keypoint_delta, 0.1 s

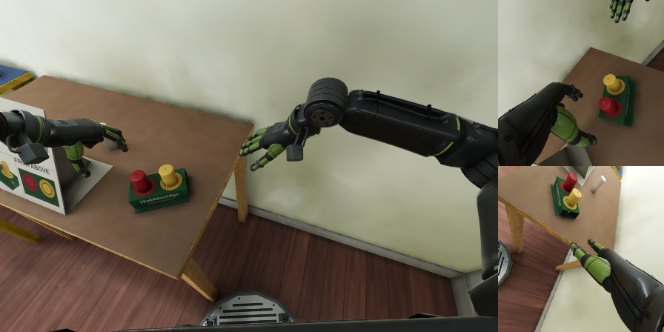R 78 432 348, 22 98 0, -86 19 48, 48, tips 69 88 87, 34 145 95, 6 155 100, -23 148 93, -49 123 83. L -352 396 332, -5 100 5, -54 1 -84, 83, tips 15 2 124, 24 -96 125, 7 -96 125, -10 -40 66, -21 -39 59. Base. Camera 574, 0 79 62, 100 0 0

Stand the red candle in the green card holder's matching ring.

done
